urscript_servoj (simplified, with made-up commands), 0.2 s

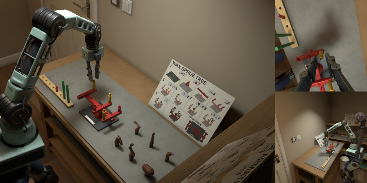R joints -13 29 20 97 -12 56 -62, 479 233 198, 1 0 -100, 99 15 1, 27. Torso joints 370. Base. Camera -68 -945 1164, 45 63 -63, 85 -53 8
servoj([-0.2190, 0.4988, 0.3490, 1.6966, -0.2127, 0.9723, -1.0759])
rq_move(205)
set_torso([0.370])
set_base([0.000, 0.000, 0.0000])

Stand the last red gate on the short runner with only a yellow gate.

servoj([-0.2548, 0.4646, 0.3637, 1.6974, -0.2022, 1.0106, -1.0333])
set_base([0.000, 0.000, 0.0001])
